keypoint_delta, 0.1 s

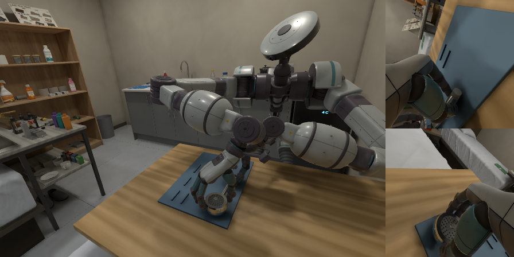R 46 432 454, 1 100 -1, -99 1 -13, 68, tips 18 14 153, 34 102 155, 10 104 154. L 128 455 593, -30 81 -51, 86 -1 -52, 6, tips 21 -39 153, 24 -75 155, 9 -56 78. Camera 485, -3 36 93, 100 7 0

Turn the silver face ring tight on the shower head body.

R502500499483501481515500527t506516499i499494500m499491499 L500500501494500502505500496t503486496i502513496m500500500
